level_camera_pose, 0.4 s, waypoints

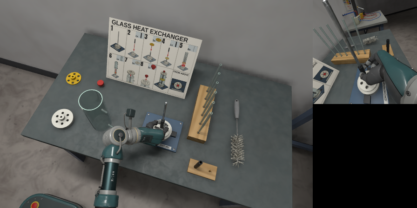R 56 802 320, 37 62 70, 89 -2 -45, 3, tips 16 35 124, 16 60 125, 6 45 62, -10 43 56, -22 42 51. Base. Camera 918, 4 89 46, 100 -4 0
R514700330537562570589498455003t500500500i500500500m500500500r500500500l500500500 B500500500

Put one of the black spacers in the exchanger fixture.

R514701330537562569589498455008t500497500i500503500m500499500r500499500l501499500
